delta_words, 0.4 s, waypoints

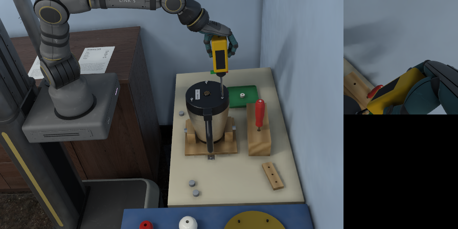R 67 580 878, 3 100 1, 100 -3 -5, 36, tips 12 12 104, 17 60 105, 4 61 105. Base. Camera 952, -9 67 74, 99 13 0

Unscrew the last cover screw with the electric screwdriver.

R down 7 tipaway 0 close 15t503535489i499477492m500487496 B500500500
